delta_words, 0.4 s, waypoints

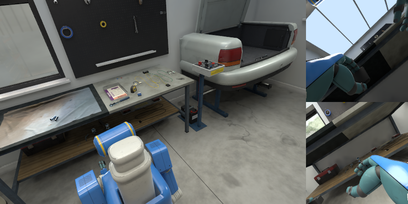R -366 1100 971, -98 22 0, -3 -12 99, 48, tips 16 15 124, 21 78 125, 4 78 126. L -553 1126 887, -48 0 88, 1 100 0, 43, tips 16 -18 124, 22 -75 125, 5 -76 125. Base. Camera 1262, -5 52 85, 99 10 0

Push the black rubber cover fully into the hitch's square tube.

R right 0 tipaway 0 close 1m500500500 L right 1 tipaway 0 close 16t503468491i499522495m499511497 B470381500
